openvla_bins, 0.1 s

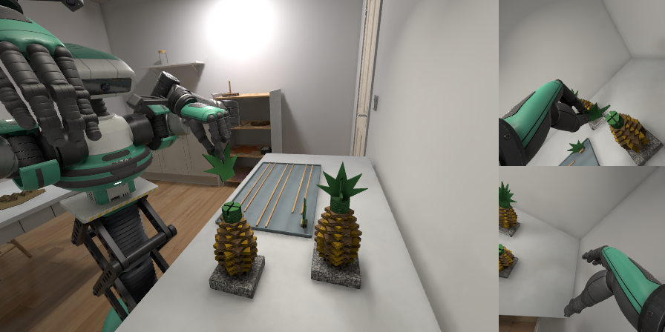R -221 -45 276, 7 94 35, 83 14 -55, 96, tips 15 -12 123, 21 106 124, 4 106 125, -13 107 122, -28 104 102. L -65 -26 517, 37 92 15, -74 19 65, 0, tips 15 -37 124, 17 -50 125, 6 -45 63, -10 -43 56, -22 -41 51. Base. Camera 468, -7 -93 -35

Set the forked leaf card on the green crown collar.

128 128 128 128 128 128 255 128 128 128 128 128 128 128 128 128 128 128 128 128 128 128 128 133 124 123 116 121 0 128 128 128 128 128 128 128 128 128 128 128 128 128 128 128 128 128 128
